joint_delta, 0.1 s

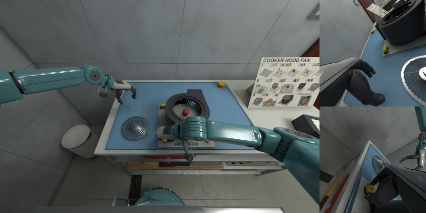R joints 59 35 -80 124 38 -62 13, 381 -23 831, 16 -5 -99, 32 95 0, 9, tips 13 30 124, 16 63 125, 7 45 63. L joints 101 43 -109 84 104 -37 -17, 587 183 904, 0 0 -100, -63 78 0, 60, tips 15 -9 124, 24 -84 125, 7 -84 125. Torso joints 280. Base. Head 0 49. Camera 157 0 1333, 66 0 -75, 0 -100 0

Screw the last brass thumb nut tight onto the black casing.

R468481516517419433602491t508526489i505474489m500500500 L500500500500500500501499t501501500m500500500 B500500500 E499501
